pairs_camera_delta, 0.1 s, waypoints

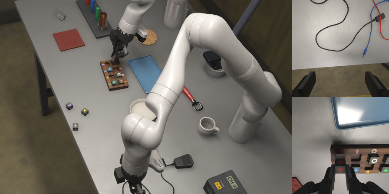R -124 -175 1720, -36 64 68, 31 77 -56, 19. L -47 273 1271, -12 61 78, 36 76 -54, 85. Camera 2173, 12 -61 -78

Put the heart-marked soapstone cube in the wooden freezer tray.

R: position x=-1 y=+4 z=+5 rotation rx=-0.1 ry=+0.0 rz=+0.4 grip=-10 | L: position x=+0 y=+0 z=+0
